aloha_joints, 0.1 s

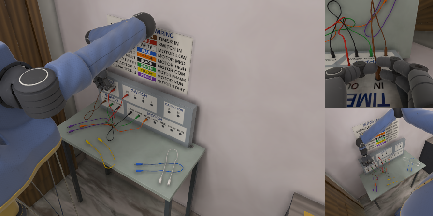R joints 97 12 -116 94 -66 0 96, 773 50 213, 9 -2 -100, 25 97 0, 0, tips 0 -14 159, 15 3 160, -15 13 161. Torso joints 904. Camera -417 -861 1178, 73 30 -61, 41 -91 3
[1.701, 0.201, -2.024, 1.634, -1.146, 0.007, 1.677, 0.00, 0.000, -0.014, 0.159, 0.015, 0.003, 0.160, -0.015, 0.013, 0.161, 0.904]

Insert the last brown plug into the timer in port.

[1.702, 0.203, -2.022, 1.634, -1.149, 0.010, 1.678, 0.09, 0.000, -0.020, 0.159, 0.015, 0.018, 0.160, -0.015, 0.018, 0.160, 0.904]
